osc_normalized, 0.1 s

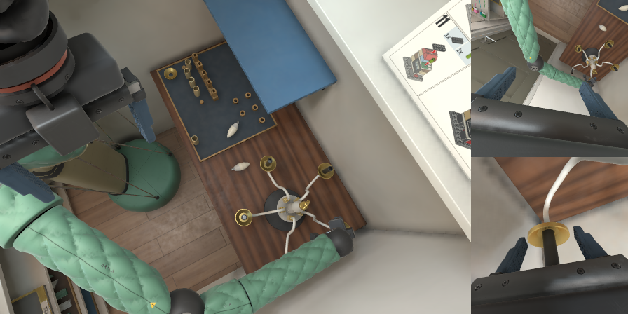R 1031 -483 189, 48 10 -87, -17 99 2, 80. L 463 -316 933, -6 -28 -96, 83 51 -20, 110. Base. Camera 601 -400 1215, 5 24 -97, 99 -11 2

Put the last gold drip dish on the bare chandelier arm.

[-0.009, -0.003, 0.036, 0.000, 0.000, 0.000, -0.46, 0.000, 0.000, 0.000, 0.000, 0.000, 0.000, -1.00, 0.000, 0.000, 0.000]
